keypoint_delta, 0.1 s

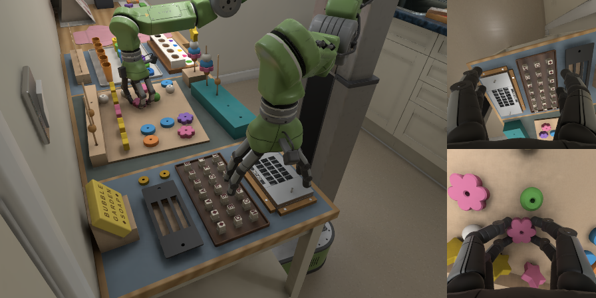R -271 553 923, 2 100 -1, 76 -2 -65, 30, tips 19 -23 147, 18 23 147, -18 23 146, -18 -23 146. L 95 429 431, 0 100 0, -99 0 -16, 126, tips 18 74 147, 18 -74 147, -18 -74 147, -18 74 147. Base. Camera 576, 1 64 77, 100 -2 0

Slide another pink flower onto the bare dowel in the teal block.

R501484501512500489488501509t500507498i500490496m500491497r500509497 L500500500 B500500500
